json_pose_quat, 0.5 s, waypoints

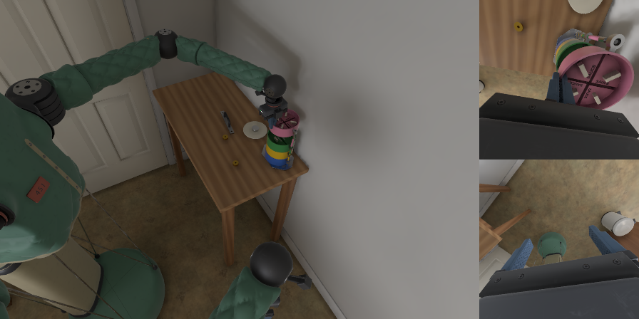R 760 -308 326, 0 0 -100, 0 -100 0, 110. L 886 383 252, 6 2 -100, 90 43 6, 3. Base. Camera 672 -508 1129, 5 63 -78, 100 -6 2
{"right": {"position": [0.760, -0.308, 0.326], "rotation": [0.001, 1.000, 0.000, -0.001], "gripper": 0.110}, "left": {"position": [0.886, 0.383, 0.252], "rotation": [0.019, 0.535, 0.844, 0.026], "gripper": 0.003}, "base": [0.000, 0.000, 0.000]}

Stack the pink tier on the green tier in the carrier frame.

{"left": {"position": [0.886, 0.383, 0.233], "gripper": 0.000}}
